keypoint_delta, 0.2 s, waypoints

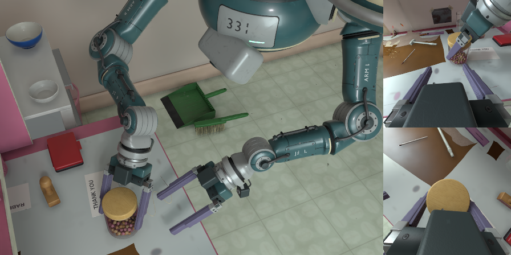R -142 820 493, -22 87 -44, -90 -1 43, 80. L -34 795 489, -81 50 -30, -35 0 94, 80. Camera 869, 1 73 68, 100 -2 0

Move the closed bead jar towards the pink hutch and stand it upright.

R500500500464500517536500483 L500500500
